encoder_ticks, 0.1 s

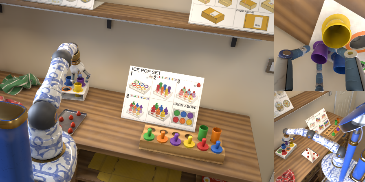R joints -11 67 8 41 -19 56 -73, 762 141 86, 31 -7 -95, -8 99 -10, 59, tips 0 -37 146, 32 19 147, -33 19 146. Torso joints 583. Base. Camera -799 -525 957, 86 17 -48, 23 -97 8
1919,2813,2144,2517,1828,2684,1215,59,0,-37,146,32,19,147,-33,19,146,583,0,0,2048

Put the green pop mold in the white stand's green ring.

1921,2793,2148,2507,1831,2713,1206,68,0,-42,146,37,21,146,-36,21,146,583,0,0,2048
